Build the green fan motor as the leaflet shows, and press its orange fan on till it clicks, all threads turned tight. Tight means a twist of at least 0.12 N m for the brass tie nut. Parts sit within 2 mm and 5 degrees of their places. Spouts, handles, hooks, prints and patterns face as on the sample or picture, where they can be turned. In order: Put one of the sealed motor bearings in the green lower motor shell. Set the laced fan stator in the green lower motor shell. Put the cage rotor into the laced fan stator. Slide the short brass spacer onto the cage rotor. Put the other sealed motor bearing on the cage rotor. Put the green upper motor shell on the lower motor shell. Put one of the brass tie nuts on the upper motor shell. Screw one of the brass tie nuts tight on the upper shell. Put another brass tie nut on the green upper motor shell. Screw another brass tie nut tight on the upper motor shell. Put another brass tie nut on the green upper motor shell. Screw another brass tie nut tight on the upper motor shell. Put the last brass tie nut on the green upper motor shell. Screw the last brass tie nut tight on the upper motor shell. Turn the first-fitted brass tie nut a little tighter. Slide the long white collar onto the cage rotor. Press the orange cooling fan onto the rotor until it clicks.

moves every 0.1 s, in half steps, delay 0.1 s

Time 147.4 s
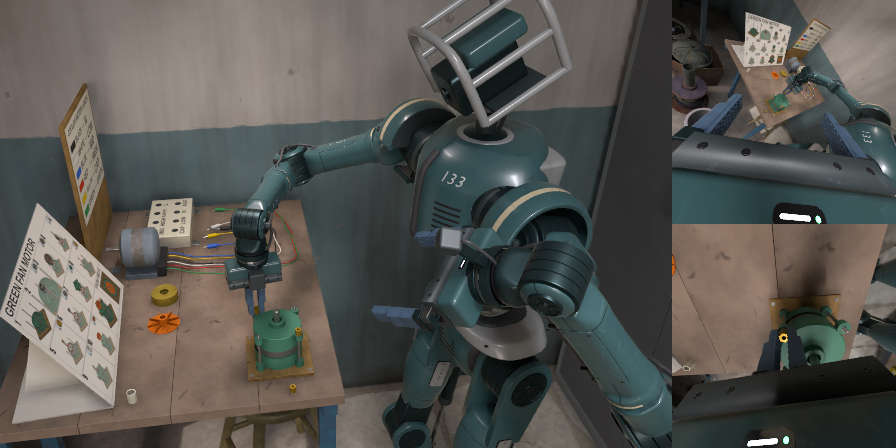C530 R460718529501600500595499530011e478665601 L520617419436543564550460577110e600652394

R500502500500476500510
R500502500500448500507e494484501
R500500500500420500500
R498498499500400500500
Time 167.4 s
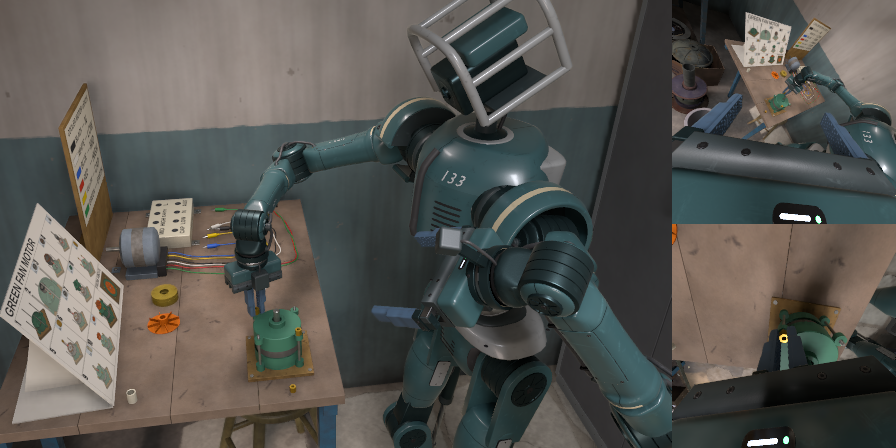C530 R460719530501600500590499543011e478663602 L520617419436543564550460577110e600652394

R500500500500490500500
hold
hold
hold
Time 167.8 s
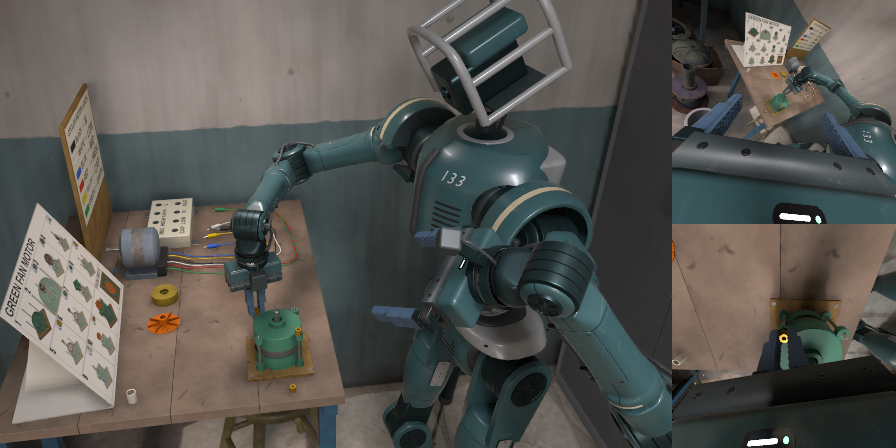C530 R460719530501600501592499539011e478663601 L520617419436543564550460577110e600652394

hold
R500500500500474500510
R500500500500448500507
R500500500500432500500
R500500500500424500500
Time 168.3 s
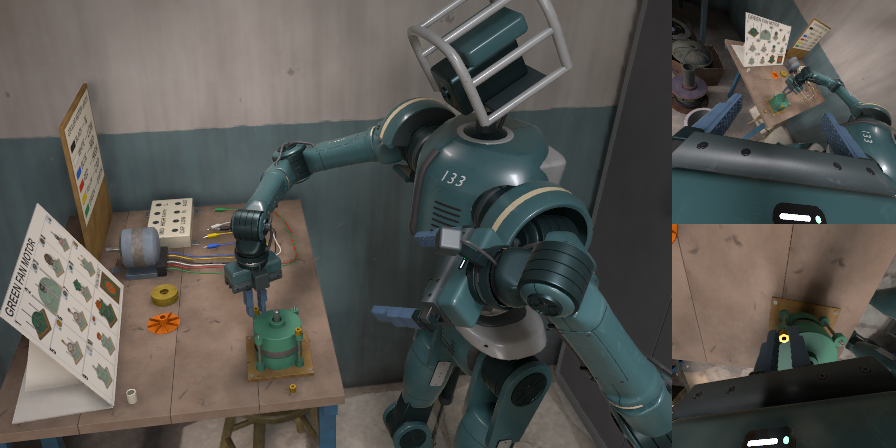C530 R460719530501600501583499556018e477663602 L520617419436543564550460577110e600652394

R500500500500420500500
R500500500500418500500
R500500500500418500500
R500500500500426500500
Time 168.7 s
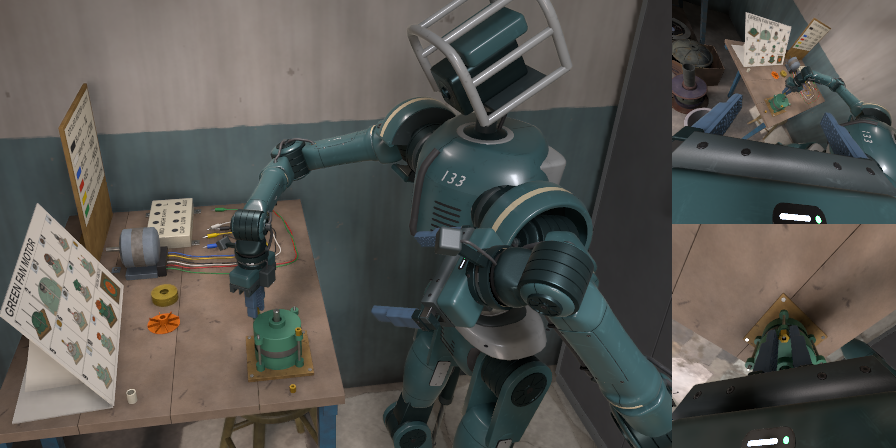C530 R460719530501600501536499593018e477661602 L520617419436543564550460577110e600652394

R500500500500454500500
R500500500500484500500
hold
hold
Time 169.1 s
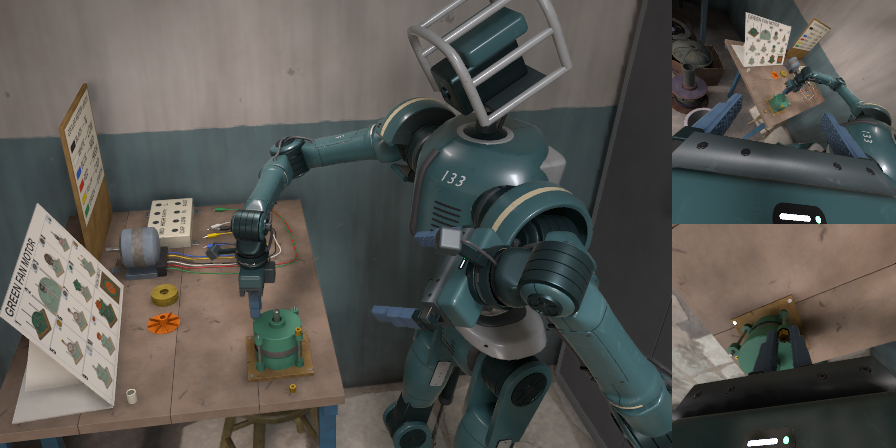C530 R460719530501600501500499600018e476659602 L520617419436543564550460577110e600652394

R500500500500500500489
hold
hold
hold
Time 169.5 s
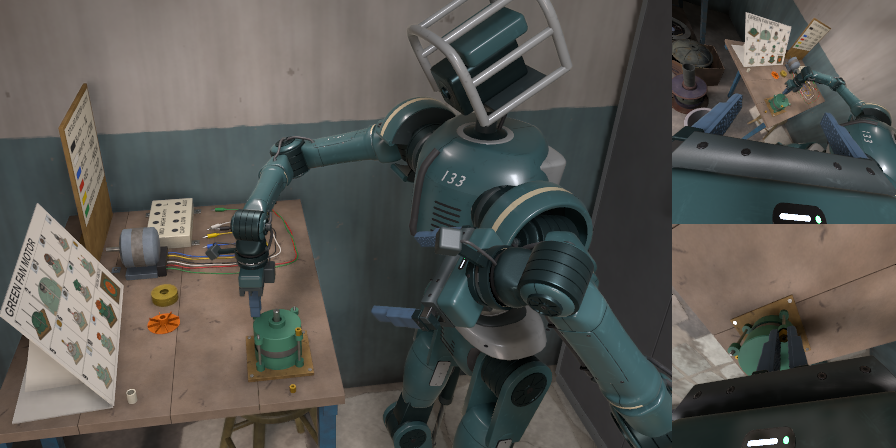C530 R460718529501600501500499600011e476659602 L520617419436543564550460577110e600652394

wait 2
R500500500500514500504
R500500500500536500500
R500500500500548500500
R500500500500546500500
